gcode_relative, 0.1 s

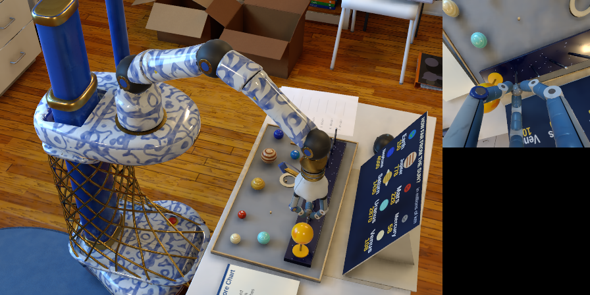R 647 -188 120, 0 1 -100, 79 62 1, 14, tips 0 -15 146, 14 8 146, -12 7 146. Camera 782 -1259 1378, -24 68 -69, 95 31 -3

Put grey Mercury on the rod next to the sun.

G91 G1 X0.4 Y-0.4 Z-2.4 A0.0 B0.0 C0.0 S0.2
M100 (index) -1.5 0.3 0.0
